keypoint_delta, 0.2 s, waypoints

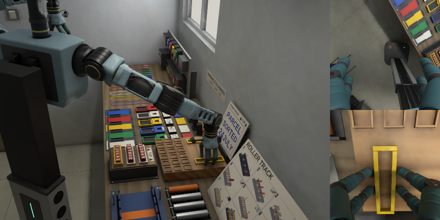R 216 896 1140, -1 100 0, -18 0 98, 42, tips 19 -29 131, 19 29 131, -19 29 131, -19 -29 131. L -511 449 1472, 0 100 0, 91 0 -42, 112, tips 19 66 131, 19 -66 131, -19 -66 131, -19 66 131. Base. Camera 911, 1 49 87, 100 -2 0

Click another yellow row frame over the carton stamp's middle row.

R500504500499499496498499505t500501500i500500500m500500500r500500500 L500500500
